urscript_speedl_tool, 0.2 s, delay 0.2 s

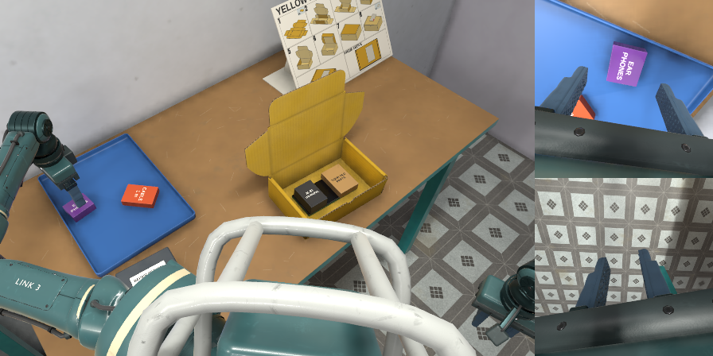R 406 784 278, 1 100 2, -83 0 56, 35. L -467 790 600, -1 100 1, -74 -2 67, 82. Base. Camera 879, 0 78 63, 100 1 0

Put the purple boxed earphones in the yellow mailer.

speedl(in_tool([0.000, 0.000, 0.000, 0.00, 0.00, 0.00]), a=5) # right
rq_move(173) # right
speedl(in_tool([-0.004, 0.005, 0.125, 0.00, 0.00, 0.00]), a=5) # left
rq_move(86) # left
set_base([0.000, 0.000, 0.00])
